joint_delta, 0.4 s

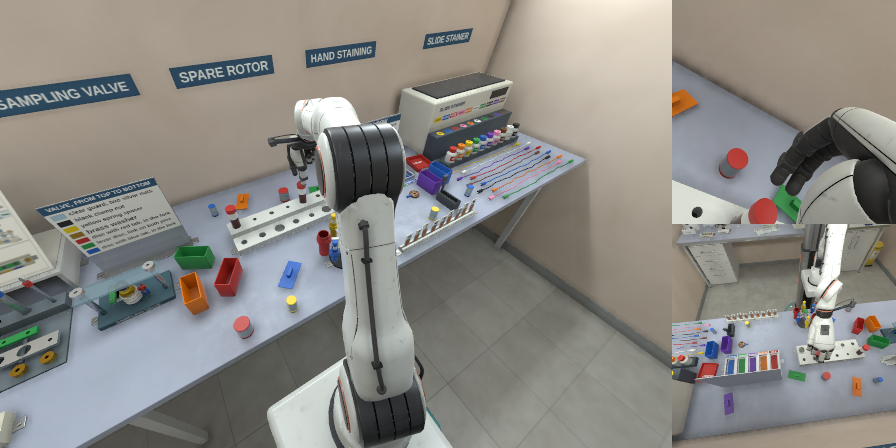R joints 19 25 84 -2 40 -24, 750 -190 167, -1 0 -100, 98 -18 -1, 48, tips 21 32 176, 33 101 178, 9 101 178, -14 57 94, -31 55 84. Torso joints 433. Base. Head -32 45. Camera 12 113 702, 60 -37 -70, -52 -85 0

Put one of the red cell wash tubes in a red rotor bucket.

R500500506503493500499t500501500i500500500m500499500r500500500l500501500 B500500500
